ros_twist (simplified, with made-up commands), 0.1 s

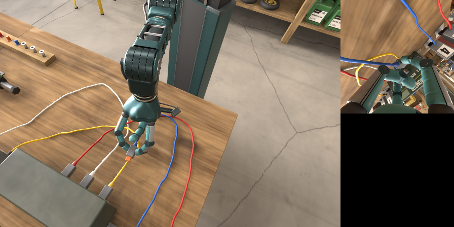R 470 235 937, 58 25 -77, 71 30 63, 26, tips 0 29 106, 16 9 150, -14 8 150. Base. Camera 582 430 1455, -43 -32 -84, -67 74 6

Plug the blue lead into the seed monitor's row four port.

twist: {linear: {x: 0.112, y: -0.173, z: 0.044}, angular: {x: 0.05, y: -0.02, z: -0.11}}
gripper: {position: 0.011}
thumb: {thumb_x: 0.000, thumb_y: 0.000, thumb_z: 0.000}
index: {index_x: 0.000, index_y: 0.000, index_z: 0.000}
middle: {middle_x: 0.000, middle_y: 0.000, middle_z: 0.000}
cmd_vel: {linear: {x: 0.000, y: 0.000}, angular: {z: 0.00}}
